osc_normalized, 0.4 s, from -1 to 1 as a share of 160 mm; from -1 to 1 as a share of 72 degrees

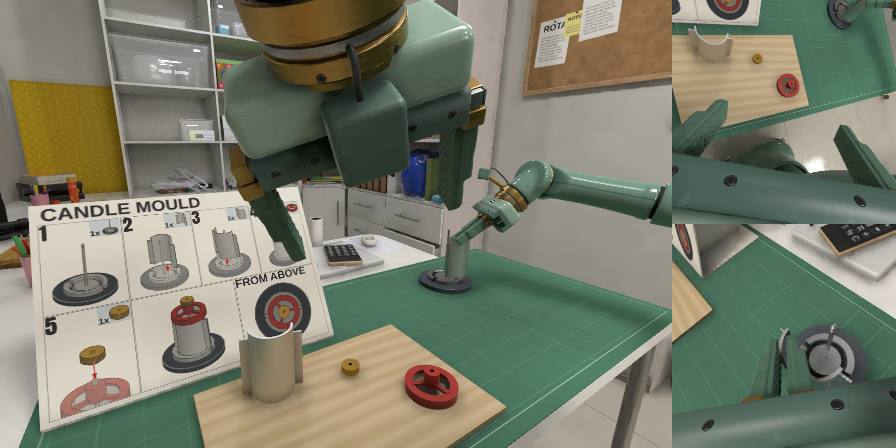R 626 -374 889, 47 59 -65, 78 -63 0, 8. L 385 130 1053, 35 -52 -77, -51 -80 31, 110. Camera 213 289 1105, 78 -58 -24, -59 -80 0

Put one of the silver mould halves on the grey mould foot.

[0.138, -0.012, -0.043, 0.009, 0.005, -0.014, 1.00, 0.000, 0.000, 0.000, 0.000, 0.000, 0.000, -1.00]
